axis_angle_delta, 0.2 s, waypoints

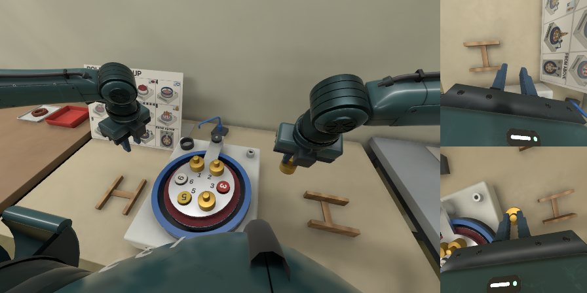R 403 -103 956, 35 -3 -94, -9 -100 0, 15. L 392 345 934, 10 33 -94, 96 -26 1, 27. Base. Head 12 45. Camera 109 17 1266, 69 15 -71, 21 -98 0

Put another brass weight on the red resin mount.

right position: -2.4 4.7 0.7; rotation: 0.17 0.06 0.98 1.5; gripper: 0.0
left position: 0.0 0.0 0.0
base: 0.0 0.0 0.0
